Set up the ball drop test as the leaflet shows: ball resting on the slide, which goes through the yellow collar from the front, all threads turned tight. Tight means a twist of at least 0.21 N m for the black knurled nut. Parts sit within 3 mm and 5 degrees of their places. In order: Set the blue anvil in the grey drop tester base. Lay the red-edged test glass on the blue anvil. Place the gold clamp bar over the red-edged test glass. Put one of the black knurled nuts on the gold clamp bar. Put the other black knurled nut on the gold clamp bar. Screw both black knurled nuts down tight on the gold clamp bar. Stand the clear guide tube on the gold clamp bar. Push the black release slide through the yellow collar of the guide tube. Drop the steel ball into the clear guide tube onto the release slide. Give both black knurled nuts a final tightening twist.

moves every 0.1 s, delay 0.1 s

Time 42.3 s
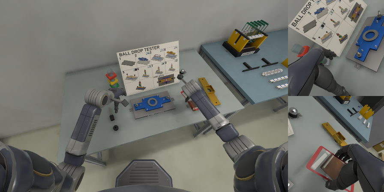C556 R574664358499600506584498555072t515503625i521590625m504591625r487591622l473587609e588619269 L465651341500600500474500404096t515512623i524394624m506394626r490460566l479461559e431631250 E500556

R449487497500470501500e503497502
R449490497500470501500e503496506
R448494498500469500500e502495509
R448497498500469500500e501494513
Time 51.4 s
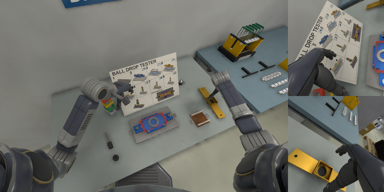C556 R617661359500600500596500527096t515488623i524606624m506606625r490539571l479538564e598610272 L475634336500600500454500411096t515512623i524394624m506394626r490460566l479461559e422627263 E500556

R498504501t500508501i500487501m500491500l500501497 L494495497500501500500t500491501i500514501m500509499
R496513503t500511501i500488501m500488500 L487488493500502500500t500488501i500516501m500512499
R495517502500499500500t500513501i500489500m500488500 L476478488500503500500t500486501i500513500m500512500
R497515500t500503501i500502500m500499500 L465469483500505500500t500489500i500512500m500513500
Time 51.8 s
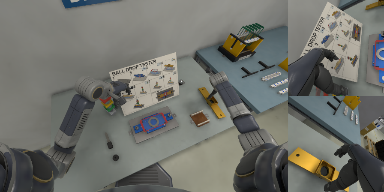C556 R616665360500600500596500527083t515497624i524594626m506596625r490540566l478539560e597611273 L471630334500600500452500412081t516502624i524409625m506404625r490460566l479461559e421626263 E500556

R498509499t500505500i500499500m500499500r500500498l501500498 L456465484500506500500t500489500i500506500m500513500
Ri500496500m500496500r500500499l501500500 L451465489500507500500t500494500i500505500m500511500
Rt500502500i500497500m500495500 L448473502499508500500t500495500i500504500m500505500e468480508
R500499499t500499500i500501500m500499500r500500501l500500501 L446484519499508500500t500496500m500503500e469478509
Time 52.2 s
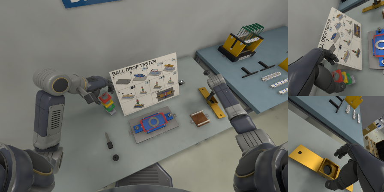C556 R615668360500600500596500528073t515503625i524591626m506592625r490540565l479539559e596612273 L452615329500600501444501417058t515491624i524417625m506418625r490460566l479461559e413623263 E500556

Rt500503500i500499500m500499500r500500499l500500499 L450498532500508500500t500496500
Rt500502500m500498500r500500501l500500501 L458513540500508500500t500495500i500502500m500503500r500500499
Ri500499500r500500499l500500499 L471529541500507500500t499500500i500501500m500500501r500499500
Rt500501500i500499500m500497500r500500498l500500499 L484542538500507500500t499500500r500499500
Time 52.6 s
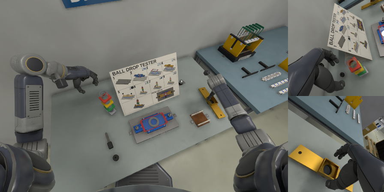C556 R616668360500600500596500528070t515505625i524590626m506590625r490540566l479539559e596612273 L432618344500600500434500425050t515486624i524421625m506421625r490460566l479461559e403615267 E500556

Rm500499500r500501500l501500500 L494550534501507500500t500501500i500499500m500499500r500500501
Rt500502500m500499500r500500499l501500499 L498553532501507501500
Rt500499500m500501500r500500502l500500501 L500555532501506501500e506498515
L500555532501506501500
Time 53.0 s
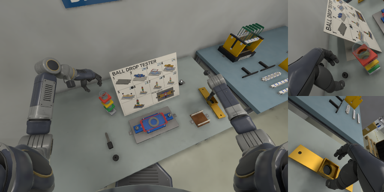C556 R616668360500600500596500528068t515506625i524589626m506588625r490540565l479539558e596612273 L429639359501600499426500433051t515486624i524420625m506420625r490460566l479461559e405614272 E500556

Rr500500501 L500552529501506500500
L501548525501506500500
L501540517501504501500
L501532508
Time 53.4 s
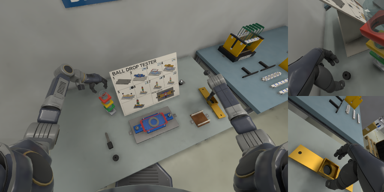C556 R616668360500600500596500528069t515504625i524589626m506589625r490540566l478539559e596612273 L428661372501600499420500439052t515486624i524420625m506420625r490460567l479461559e409611281 E500556

L501522502
L501512499
L501505499
hold
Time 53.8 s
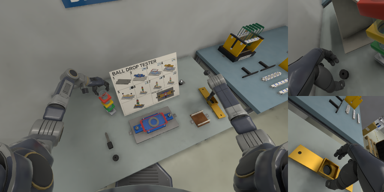C556 R616668360500600500596500528069t515504625i524589626m506589625r490540566l478539559e596612273 L428669373500600500420500440052t515486624i524420625m506420625r490460567l479461559e411611284 E500556

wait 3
L500499498
hold
hold
R500501499t500499500m500499500
R501509499t500500499
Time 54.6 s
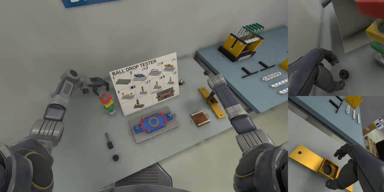C556 R616668360500600500596500528069t515504625i524589626m506589625r490540566l478539559e596612273 L429670373500600500420500440052t515486624i524420625m506420625r490460567l479461559e412611284 E500556

R501517499t500502500i500499500m500498500r500500498l501500499
R501521499t500499500i500501500m500499500r499500500l501500500
R501521498t500503500i500498500m500497500r500500499l500500499
R500516498m500499500r500500501l500500501
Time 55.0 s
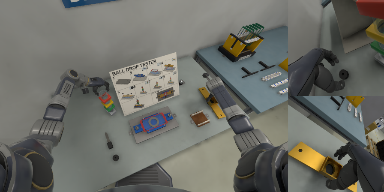C556 R616675360500600500596500528068t515505625i524589626m506588625r490540565l479539559e595613273 L429670373500600500420500440052t515486624i524420625m506420625r490460567l479461559e412611284 E500556

R499509499i500499500m500499500e499498504
R500503499t500503500i500499500m500498500r500500499l500500499
R500500499t499500500i500499500m501500500r500500501l501500500
Rm500501500
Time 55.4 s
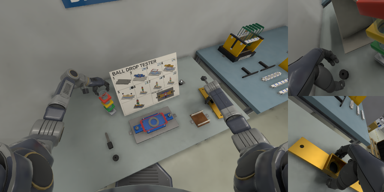C556 R616680360500600500596500528064t515508624i524588626m506586626r490540566l479539559e594613274 L429670373500600500420500440052t515486624i524420625m506420625r490460567l479461559e412611284 E500556

Rt500499500i500499500m500501500r500500501l500500501
Rt500504500i500497500m500495500
Rt500512500i500489500m500488500
Rt500512500i500489500m500488500
Rt500510500i500489500m500494500
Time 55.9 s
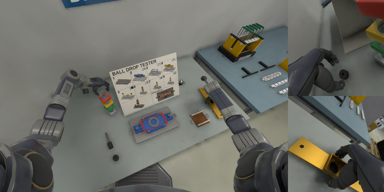C556 R616680360500600500596500528054t515512624i524583626m506581626r490540566l478539560e594613274 L429670373500600500420500440052t515486624i524420625m506420625r490460567l479461559e412612284 E500556

Rt501503500i500500499m500497499
Rt501514498i499496499m500493498r500500497l501500498
Rt502524494i499491498m500488496
Rt502526494i499489499m500487496r500500497l501501497
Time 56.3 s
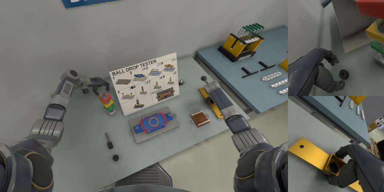C556 R616680360500600500596500528045t515517625i524578625m506577626r490540565l479539559e594613274 L429670373500600500420500440052t515486624i524420625m506420625r490460567l479461559e412611284 E500556

Rt502528493i499485498m499483495r500500497
Rr500500497l501500498
R500497499r500500497l500500498
R500491499r500500497l500500498
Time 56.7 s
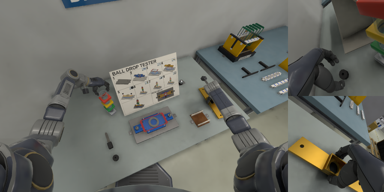C556 R616680360500600500596500528044t515517624i524576625m506576625r490540561l479540556e594613274 L429670373500600500420500440052t515486624i524420625m506420625r490460567l479461559e412611284 E500556

R499484499
R497481498t501527493i499487498m500485496r500501497l500501498
R493480496500498500500
R482481492500492500500t501526494i499488498m500486496l500501498
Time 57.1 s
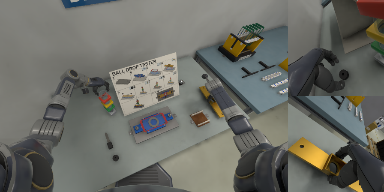C556 R615674359500600500596500528044t515517624i524576626m506576626r490540558l479540553e594613273 L429670373500600500420500440052t515486624i524420625m506420625r490460567l479461559e411611284 E500556

R470483488500484500500e502508478
R455484482500477500500t501525494r500501499l500501499e500511471
R445484478500473500500t501524494i499489498l500501499e497512468
R440484476500472500500m499486496e495511470
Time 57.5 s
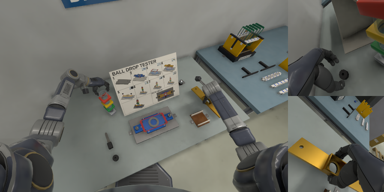C556 R600667353500600500585500553044t515517624i524576626m507576626r490541557l478542552e595617263 L429670373500600500420500440052t515486624i524420625m506420625r490460567l479461559e411612284 E500556

R439484476500472500500r499501499e496508474
R439485477500471500500e498505479 L500499499
R440486477500471501500e501501485
R439488476500471501500e505498490
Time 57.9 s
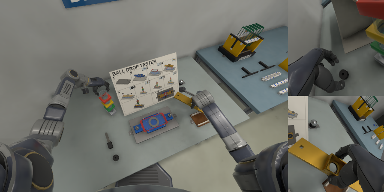C556 R573661344501600501555499584044t515517624i524576626m506576626r490542556l478542551e593621251 L429670373500600500420500440052t515486624i524420625m506420625r490460567l479461559e412611284 E500556

R439490475499471500500e507496497
R439491475499471500500e507495504
R439492476500471501500e506495510
R439493476500471501500
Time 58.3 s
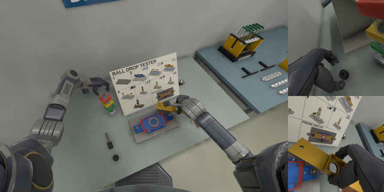C556 R546657333501600500514500599044t514517624i524576626m506576626r490542556l478542551e595619249 L429670373500600500420500440052t515486624i524420625m506420625r490460567l479461559e412611284 E500556

R440494476500472501500
R445496478499474500500
R453499481500477500500
R469507487500485501500
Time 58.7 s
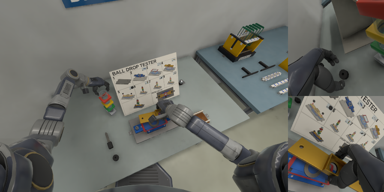C556 R521655324501600500472500596044t514517624i524576626m506576626r490542556l478542551e595619256 L429670373500600500420500440052t515486624i524420625m506420625r490460567l479461559e412611284 E500556

R484515492500493501500
R495514497
R500508499
hold
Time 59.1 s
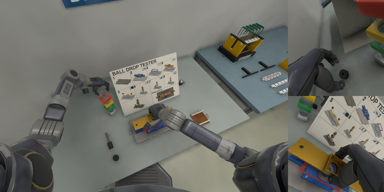C556 R515661321500600500463500593044t514517624i524576626m506576626r490542556l478542551e593619259 L429670373500600500420500440052t515486624i524420625m506420625r490460567l479461559e412611284 E500556

hold
R500499499
hold
hold
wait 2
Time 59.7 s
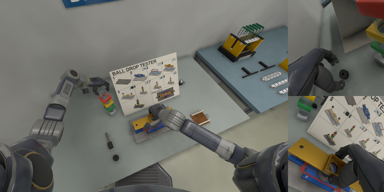C556 R514662321500600500463500593044t514517624i524576626m506576626r490542556l478542551e593619258 L429670373500600500420500440052t515486624i524420625m506420625r490460567l479461559e412611284 E500556

R502498499
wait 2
R500499498
hold
R500500499499500500500
R500503499
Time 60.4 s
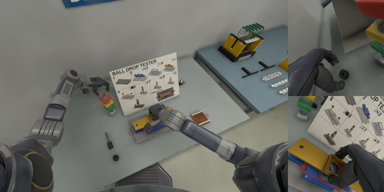C556 R515662321500600500463500593044t514517624i524576626m506576626r490542556l478542551e594619258 L429670373500600500420500440052t515486624i524420625m506420625r490460567l479461559e412611284 E500556

R500504498499500500500
R500503498
R500502499499500501500t503525495r500501500
R501502499
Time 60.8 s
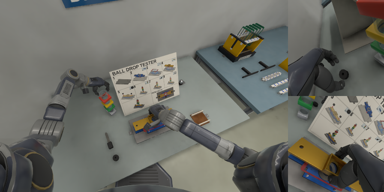C556 R515664321500600499463501593044t514517624i524576626m506576626r490542556l478542551e593619258 L429670373500600500420500440052t515486624i524420625m506420625r490460567l479461559e412611284 E500556

R501503499
R500504499
R500503499
hold
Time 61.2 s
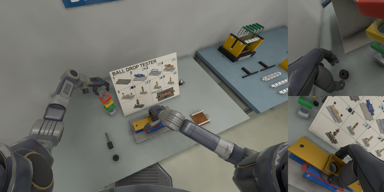C556 R514665321499600498463502593044t515517625i524576626m506576626r490543556l478542551e593619258 L429670373500600500420500440052t515486624i524420625m506420625r490460567l479461559e412611284 E500556

hold
hold
R501504499t501524494 L500508499
R501510499 L499516500
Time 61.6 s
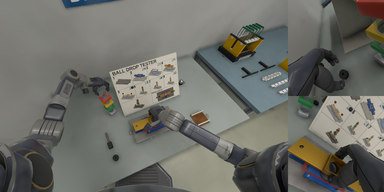C556 R515666321499600498463502593044t515517625i524576626m506576626r490543556l478542551e593619258 L429670373500600500420500440052t515486624i524420625m506420625r490460567l479461559e412611284 E500556

R500509499 L500519500
R500505499t502526494i499488498 L500517500
L500513499
L500507499
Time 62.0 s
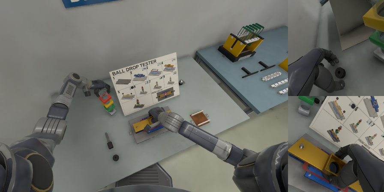C556 R514670321499600498463502593044t515517624i524576626m506576626r490543556l478542551e593620257 L429678374500600500420500440052t515486624i524420625m506420625r490460567l479461559e414611286 E500556

R500499498 L501502498
L500500498
hold
hold
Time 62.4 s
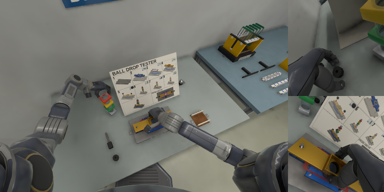C556 R514670321499600498463502593044t515517624i524576626m506576626r490543556l478542551e593620257 L429680374500600500420500440052t515486624i524420625m506420625r490460567l479461559e415612286 E500556

R501500499t501520496i499491498m500489497 Lt500496500i500504500m500504500
Rt500507499i500497499m500496499 Lt500488500i500512500m500512500
Rt500499500i500501500m500501500 Lt500488500i500512500m500512500
Rt500498500i500502500m500502500 Lt500489500i500512500m500512500
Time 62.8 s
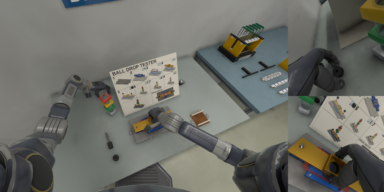C556 R515671321499600498463502593045t515516624i524577625m506576626r490543556l478542551e593620257 L428680374500600500420500440043t515482625i524425626m506425625r490460567l479461559e415612286 E500556

Rt500497500i500503500m500503500 Lt500490500i500506500m500505500
R500499499t500497500i500504500m500504500 Lt500501500m500501500
Rt500492500i500508500m500508500r500498503l501498502 Lt500497499i499502499m500502499r500500499
Rt500494500r500498506l500499503 Lt501492497i499504498m500505498r500500497l500500498
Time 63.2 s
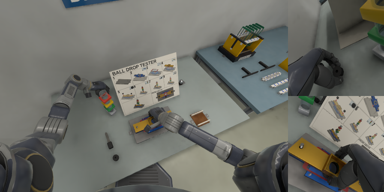C556 R515670321499600498463502593052t515513624i524580625m506580626r490543556l478542551e593620257 L428680374500600500420500440026t515474625i524434626m506433626r490460567l479461559e415612286 E500556

Rr500499504l501498505 Lt501489497l501500497
Ri500501500r500500502l500499503 Lt501492498m500503499r500500497
R501498499r500500502l501498503 Lr500500497l501499497
R501489499l501499503 Lr500500497
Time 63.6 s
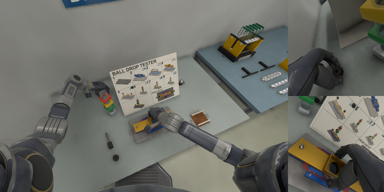C556 R515670321499600498463502593064t515507624i524586625m506586626r490541561l478540556e593620257 L428680374500600500420500440025t515474624i524434625m506434625r490460563l479461557e415612286 E500556

R501478500r500500502 L501497499r500500497l500500498
R501468502501499500500r500500502 L501491499r500500497l500500498
R504462507500496500500r500500502l500500501 L500485499
R511460519500486499500r500500502l500500501 L500483498
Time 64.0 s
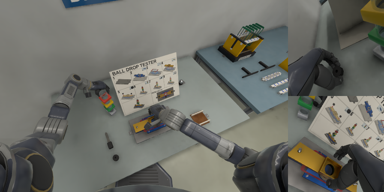C556 R515662321499600498462501593064t515507624i524586625m506586626r490541564l479539558e594619259 L428678374500600500420500440025t516474624i524434625m506434625r490460560l479460554e414612286 E500556

R516460530500477499500 L501481498t500493499r500499498l500499498e493497498
R519458538500473501500r500499501 L501477496e491497496
R520457540501472501500 L501469494
R520457540501472501500 L502457489t500493498r499499499l500499499
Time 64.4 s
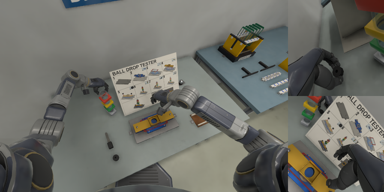C556 R521644334501600498437502577064t515507624i524586625m506586626r490541566l479539559e603606273 L428670373500600500420500440025t515474624i524434625m506434625r490459558l479459552e411611284 E500556

R519458539500473501500 L502445485
R517461535500475501500 L502439483
R514466530501477501500 L502438483t500491498m500505498r500498499e485490498
R511473524501482501500 L502438484t500490498i499504499e484486502
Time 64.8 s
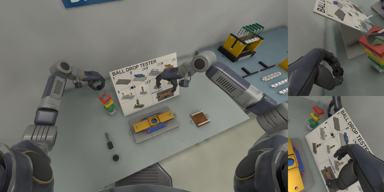C556 R530626351501600499411501546064t515507624i524586625m506586626r490540566l479539559e606588287 L429648368500600501420500440025t515474624i524434625m506434625r490458557l478458551e407611279 E500556

R508481517500487501500 L503437484i499505499e486483506
R506489509500492500500 L504437483e487481509
R504494504501496500500 L508441482
L526459479499499499500
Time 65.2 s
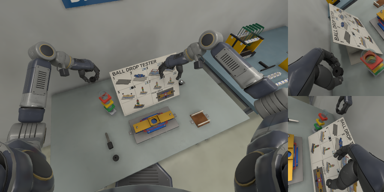C556 R533617360500600499404500526064t515507624i524586625m506586626r490540566l479539559e603582294 L430621360500600501420500440025t515474624i524434625m506434625r490457556l478458551e400605280 E500556

L547479477499496500500
L558492476499486500500
L560498476500476500500
L561500476500472500500e520512507
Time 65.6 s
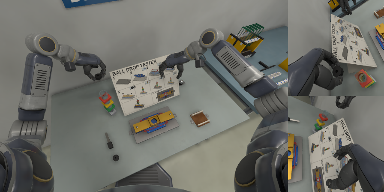C556 R534616361500600500403500525064t515507624i524586625m506586626r490540566l479539559e603582295 L448609351500600500427500432025t515474624i524434625m506434625r490457556l478458551e403606282 E500556

L561501477500472499500e523506516
L560506479500471499500
L559511481500471499500
R500499499 L558517484500471500500
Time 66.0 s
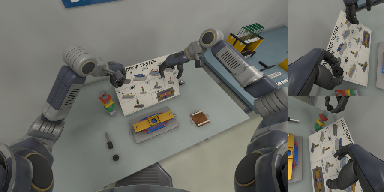C556 R534616361500600500403500525064t515507624i524586625m506586626r490540566l479539559e602582295 L474610342500600500461500408025t515474624i524434625m506434625r490457556l478458551e413610288 E500556

L556523486500470500500
L555529489500470500500e554500517
L553533491501471500500e555499512
L552535493501471500500e557499506
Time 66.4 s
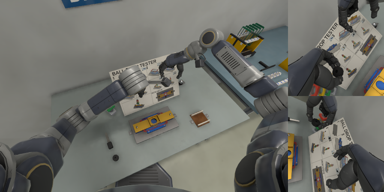C556 R534616360500600500403500525064t515507624i524586625m506586626r490540566l479539559e602581295 L499620335500600499505499400025t515474624i524434625m506434625r490457556l478458551e435611297 E500556

L552537493500472499500e559498500
L552537493500472499500e560494495
L550536493501472499500e562490491
L545534493501474499500e558487488
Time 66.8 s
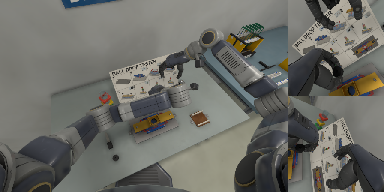C556 R533616360500600500403500525064t515507624i524586625m506586626r490540566l479539559e602582295 L522637333500600499547500412025t515474624i524434625m506434625r490457556l478458551e462609297 E500556

L537532494501478499500
L522529495500486499500
L509525497
L502517499
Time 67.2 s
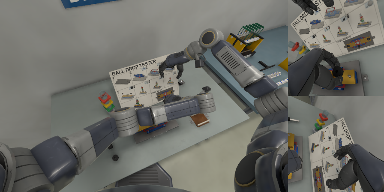C556 R533616360499600500403499525064t515507624i524586625m506586626r490540566l479539559e601581295 L538651331500600500573500431025t515474624i524434625m506434625r490457556l478458551e482604292 E500556

L499509500500500500500
hold
hold
hold
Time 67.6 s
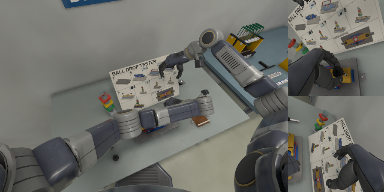C556 R533616360500600500403500525064t515507624i524586625m506586626r490540566l479539559e602581295 L539656331500600500573500432025t515474624i524434625m506434625r490457556l478458551e484604290 E500556

hold
hold
hold
R498499499 L498500499
R497499499 L498500499
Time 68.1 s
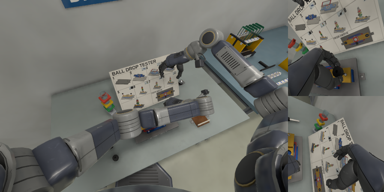C556 R533616360500600500403500525064t515507624i524586625m506586626r490540566l479539559e602582295 L539656331500600500573500432025t515474624i524434625m506434625r490457556l478458551e484604290 E500556

hold
hold
hold
L499507499
L499514499
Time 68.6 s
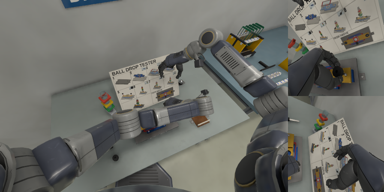C556 R533616361500600500403500525064t515507624i524586625m506586626r490540566l479539559e602581295 L539657331500600500573500432025t515474624i524434625m506434625r490457556l478458551e484604290 E500556

L499514499
L499509500
L499506500
L499504499
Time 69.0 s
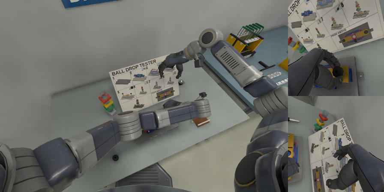C556 R533616361500600500403500525064t515507624i524586625m506586626r490540566l479539559e602581295 L539662331500600500573500432025t515474624i524434625m506434625r490457556l478458551e484605289 E500556

hold
L499500499
hold
hold
L499501499i500504500m499505498
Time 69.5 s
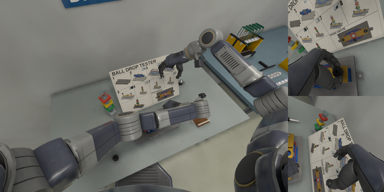C556 R533616361500600500403500525064t515507624i524586625m506586626r490540566l479539559e602581295 L539664331500600500573500432025t515474624i524434625m506434625r490457556l478458551e485605289 E500556

L499504499
L499504499
L499503499500504499500
L499502499500522499500
